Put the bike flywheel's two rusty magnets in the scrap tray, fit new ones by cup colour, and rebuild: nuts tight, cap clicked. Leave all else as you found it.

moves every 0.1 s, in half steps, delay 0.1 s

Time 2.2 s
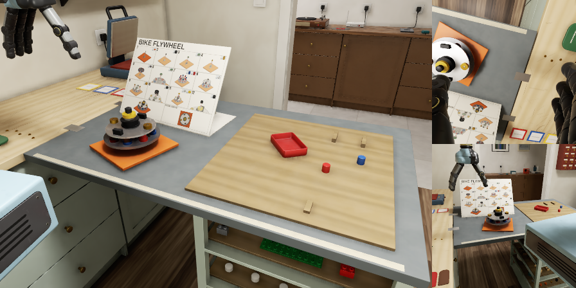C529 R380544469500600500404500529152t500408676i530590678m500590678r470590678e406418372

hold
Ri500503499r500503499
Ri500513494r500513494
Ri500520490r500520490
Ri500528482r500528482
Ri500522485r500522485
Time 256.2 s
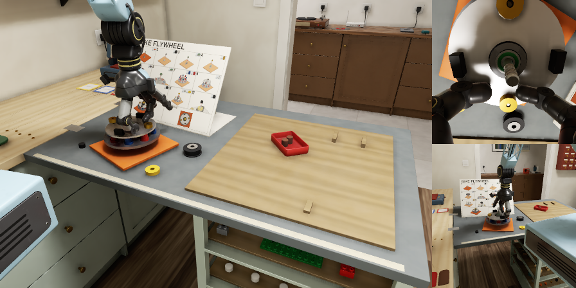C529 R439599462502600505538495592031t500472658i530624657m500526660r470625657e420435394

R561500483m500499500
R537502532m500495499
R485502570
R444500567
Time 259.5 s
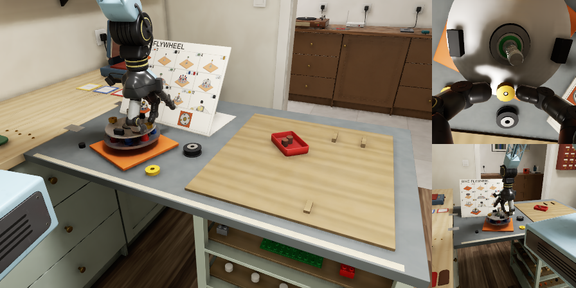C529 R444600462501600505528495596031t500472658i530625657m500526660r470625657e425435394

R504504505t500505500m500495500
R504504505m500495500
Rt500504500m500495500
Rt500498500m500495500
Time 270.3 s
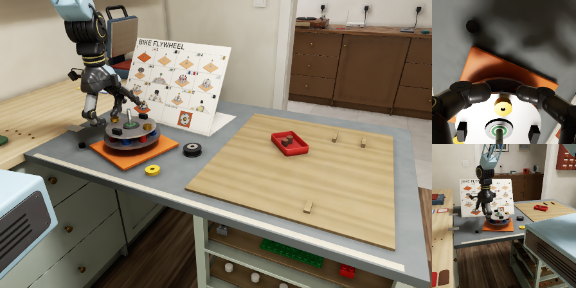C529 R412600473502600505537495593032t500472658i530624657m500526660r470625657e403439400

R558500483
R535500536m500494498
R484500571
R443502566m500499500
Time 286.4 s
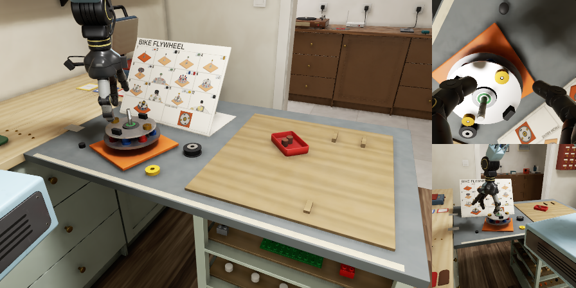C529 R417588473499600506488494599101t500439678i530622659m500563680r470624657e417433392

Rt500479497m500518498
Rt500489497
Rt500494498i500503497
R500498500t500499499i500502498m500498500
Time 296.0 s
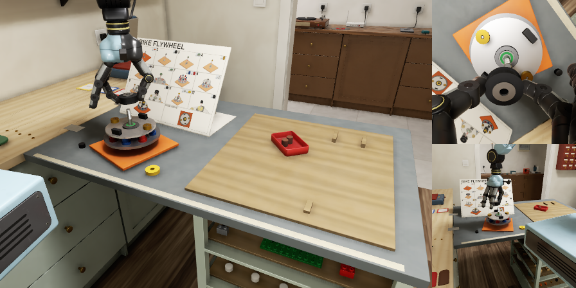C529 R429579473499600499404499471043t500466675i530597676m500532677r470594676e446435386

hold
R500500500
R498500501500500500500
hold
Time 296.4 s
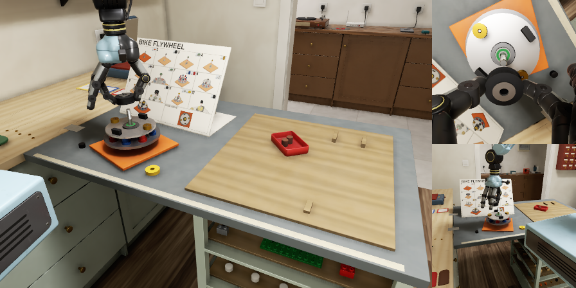C529 R428579473499600499406499467043t500466675i530597676m500532677r470594676e446436386

R502500496
R509502482
R514504470
R514506467
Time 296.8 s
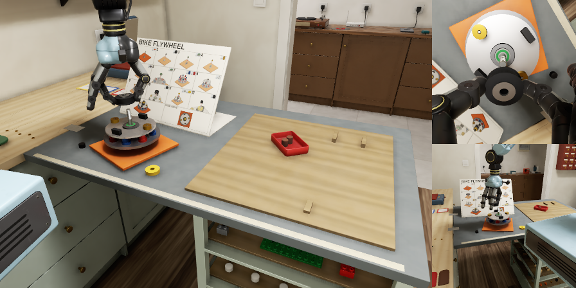C529 R428580472499600499406499467043t500466675i530597676m500532677r470594676e446435385

R511508473
R507506486
hold
R500500500
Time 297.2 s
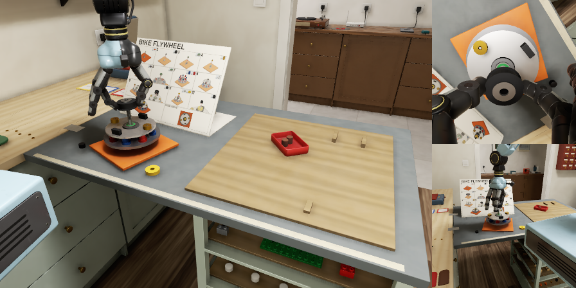C529 R430581466499600500406499467043t500466675i530597676m500532677r470594676e447434383

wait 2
R500500500
R500502500
R500506500
R500510500
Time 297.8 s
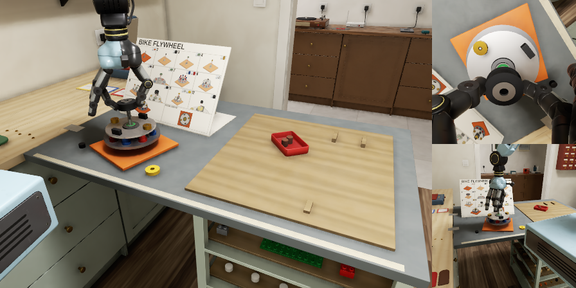C529 R431582466499600499406499467043t500466675i530597676m500532677r470594676e447434383

R500510500
R500510500
R502510499
R502510499
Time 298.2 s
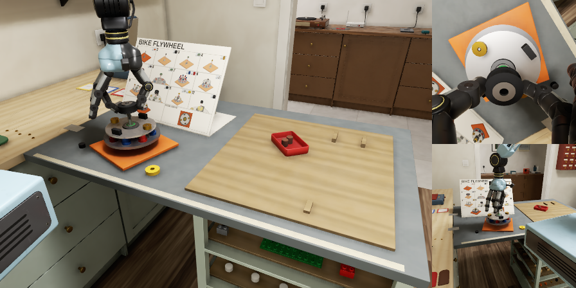C529 R430584466499600499406499467043t500465675i530597676m500532677r470594676e447435384

R500510500
R499510498
R500510500
R500510500
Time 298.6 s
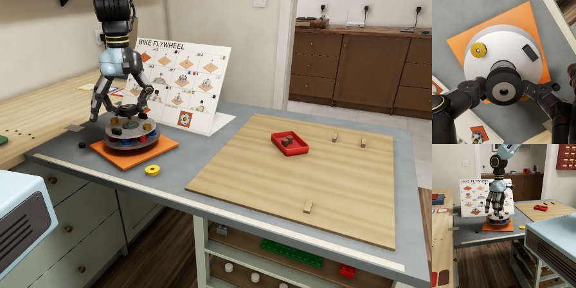C529 R431586466499600499406499467043t500465675i530597676m500532677r470594676e448436385

R500510500
R499510498
R499510498
R500510500
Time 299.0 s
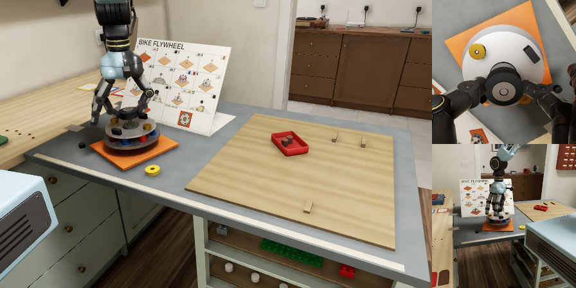C529 R431589466499600499406499467043t500465675i530597676m500532677r470594676e448437387

R500510500
R500510500
R499510498
R499510498
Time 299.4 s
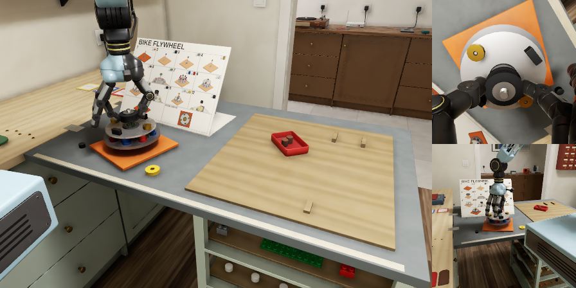C529 R431591466499600499406499467043t500465675i530597676m500532677r470594676e448438388

R500510500
R500510500
R499512498
R499510498
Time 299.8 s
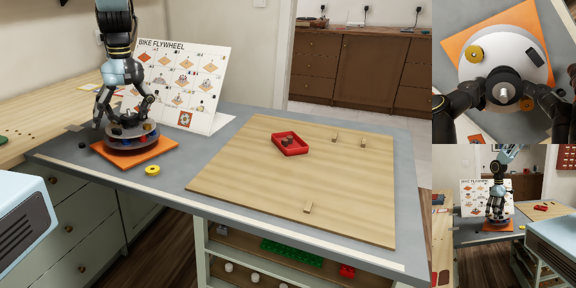C529 R431593466499600499406499467043t500465675i530597676m500532677r470594676e448440389

R500510500
R500510500
R500500500
hold
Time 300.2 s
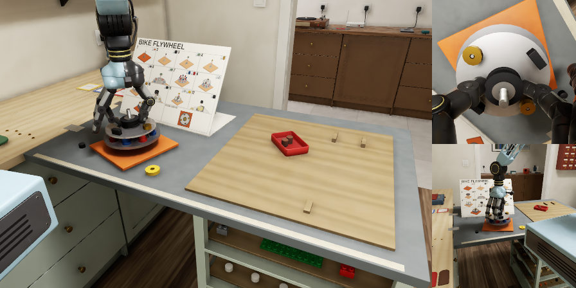C529 R430595466499600499406499467043t500465675i530597676m500531677r470594676e449441390

hold
hold
R500500500
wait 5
R498502501
R497502500
R496502498
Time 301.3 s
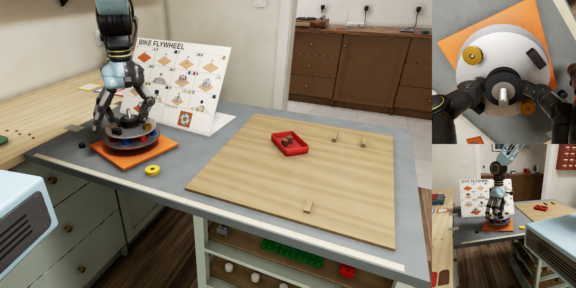C529 R430595466499600499406499467043t500465675i530597676m500531677r470594676e448441390

R497502497
R499502496
R502502496
R503502497
R504502499
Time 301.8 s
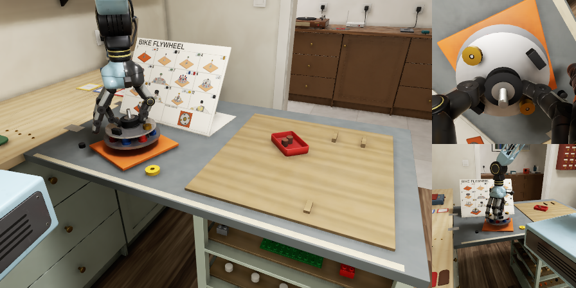C529 R430595466499600500406499467043t500465675i530597676m500531677r470594676e448440390

R503502500
R501502502
R500502503
hold
R497502503
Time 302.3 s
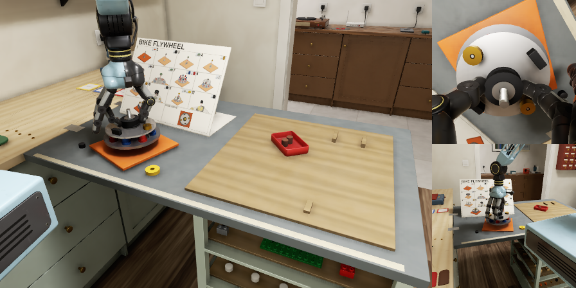C529 R431595466499600499406499467043t500465675i530597676m500531677r470594676e449441390

R497504500
R500504497
hold
hold
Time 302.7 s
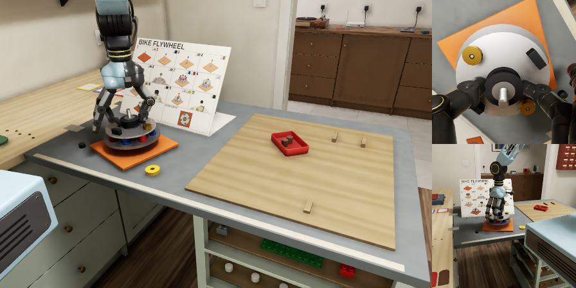C529 R430595466499600500406499467043t500465675i530597676m500531677r470594676e448441390

hold
R500506500
R500508500
R500510500
hold
R500500500
hold
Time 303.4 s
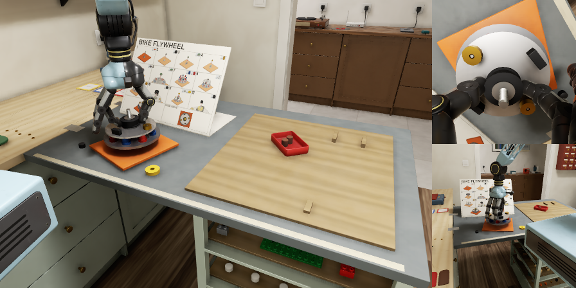C529 R430595466499600500406499467043t500465675i530597676m500531677r470594676e449441390

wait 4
R500500500
hold
hold
hold
Rt500509498m500487497
R500502500500498500500t500502500m500498500
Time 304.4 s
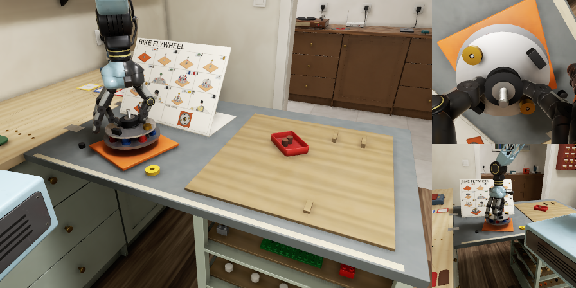C529 R430595466499600499406499467043t500465675i530597676m500531677r470594676e448440390

Rt500499500m500501500
hold
Rt500499500
Rt500499500m500501500
Rt500496500m500504500
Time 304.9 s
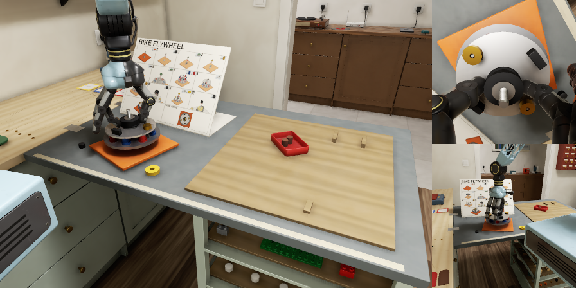C529 R430595466499600499406499466047t500463675i530597676m500533677r470594676e449441390

Rt500494500i500512493m500507500r500514493
R502498499t500493500i500520488m500508500r500517491
R502480499i500520487m500504501r500517490
R500462500t500498501i500514490r500516489
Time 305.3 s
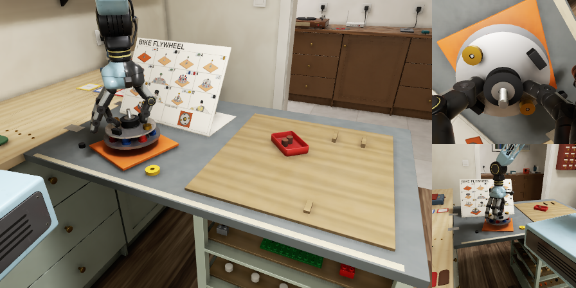C529 R430595466499600499406499466058t500458675i530607671m500539677r470604672e449441390

R500454500t500500501i500506495r500514489
R500458500i500505496r500511491
R500474500t500501500i500505496
R500490500i500505496
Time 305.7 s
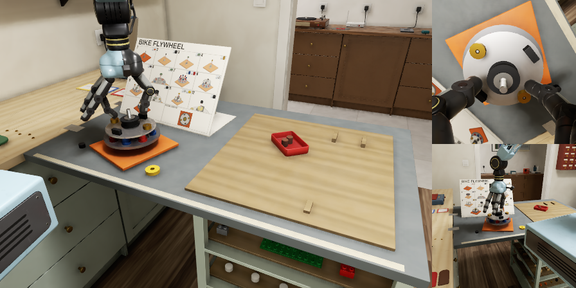C529 R431586466499600500406499466061t500456676i530619662m500541678r470621659e448436385

R500500500i500505496
hold
Rr500501500
Rt500494502i500502498m500506502
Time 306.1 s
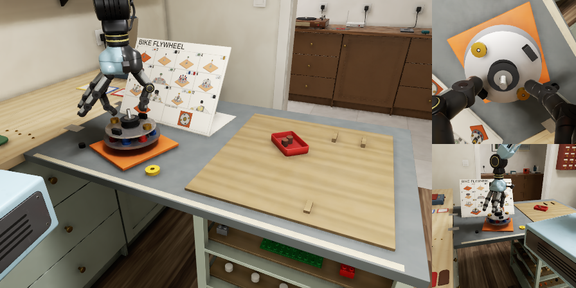C529 R430585466499600499406499466061t500457676i530623658m500541678r470624657e448436385

Rt500479505m500521504
Rt500463503m500538502
Rt500460500m500540499
Rt500470497m500531496
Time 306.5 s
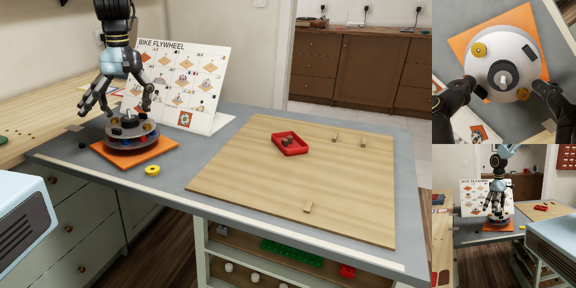C529 R430585466499600499406499466096t500440680i530623659m500560682r470625657e448436385

hold
Rt500489496
hold
Rt500497498i500502498m500499499
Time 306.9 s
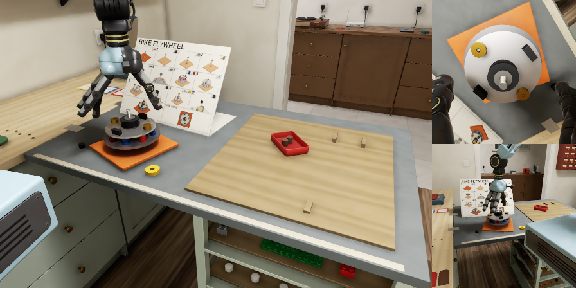C529 R430585466499600499406499466152t500411678i530623659m500590678r470625657e448436385

R500496500t500503500m500495500
R500490500t500508500m500492500
R503492495t500510500m500491500
R507498489t500510499m500490499
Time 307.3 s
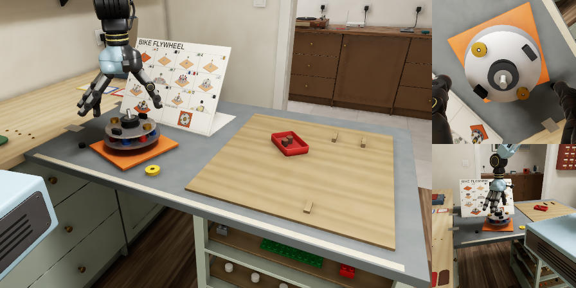C529 R430584466499600499406499466150t500412677i530622659m500585678r470625657e448435384

R508504485t500509499m500490499
R509506482t500507500m500489500
R512510480t500506500m500489500
R513512478498500501500t500506500m500489500
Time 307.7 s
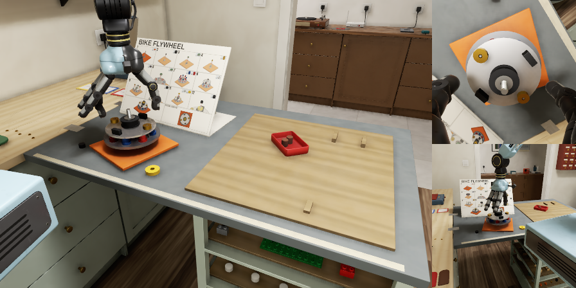C529 R432585463499600499406499466126t500423676i530622659m500572678r470625657e448434383

R515514477t500507499m500489500
R515516474t500508499m500489500
R514518473t500508499m500488500
R515518474501500502500t500509500m500488500
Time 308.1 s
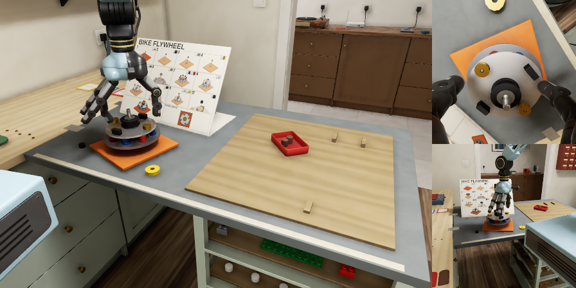C529 R435588458498600499406498466106t500430676i530622659m500559678r470625657e450434381

R515518474t500509500m500488496
R515516474498500501500t500509500m500488490
R512516474t500509500m500488486
R514516476t500510500m500495492
